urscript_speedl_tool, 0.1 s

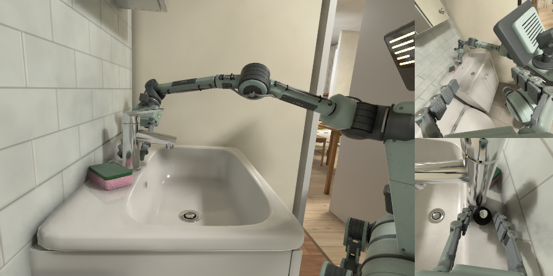R -209 190 661, -12 73 -67, -98 0 18, 49. L 504 -152 323, -55 40 73, 82 12 56, 116. Camera 1061, 1 20 98, 100 -6 0

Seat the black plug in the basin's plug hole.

speedl(in_tool([0.006, -0.001, -0.003, 0.00, 0.00, 0.00]), a=5) # right
rq_move(236) # right
speedl(in_tool([0.000, 0.000, 0.000, 0.00, 0.00, 0.00]), a=5) # left
rq_move(0) # left
